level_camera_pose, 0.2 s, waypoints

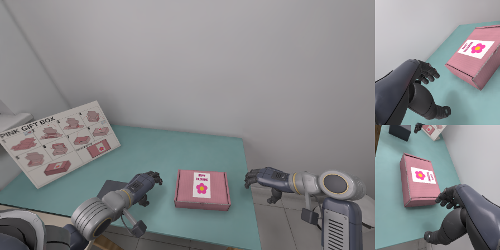R 257 536 241, -5 100 4, -75 -6 66, 66, tips 15 6 125, 21 87 125, 4 88 126, -13 88 122, -27 88 109. L -131 565 254, 12 97 23, -46 26 -85, 66, tips 15 -7 125, 21 -87 126, 4 -88 126, -13 -88 121, -27 -89 109. Base. Camera 1448, 0 66 75, 100 0 0
R564634310495600504425494566066t500500500i500500500m500500500r500500500l500500500 L467641314512597523454526415066t500500500i500500500m500500500r500500500l500500500 B500500500

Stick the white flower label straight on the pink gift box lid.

R568633309494600506428491569066r500501500l500503500 L467641314512597523454526415065
